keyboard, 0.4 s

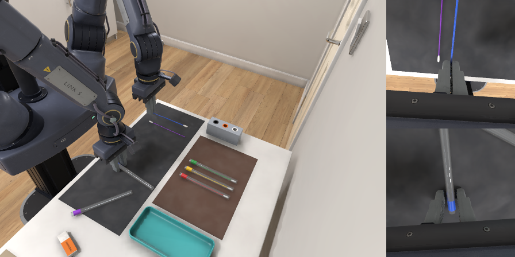R -179 637 481, 0 100 0, -57 0 -82, 19. L -102 563 652, 0 100 0, -46 0 -89, 1. Camera 651, 5 70 71, 100 -6 0

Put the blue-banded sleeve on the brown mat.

R> r5 x19 L> a1 r7 s2 k1 j2 x1
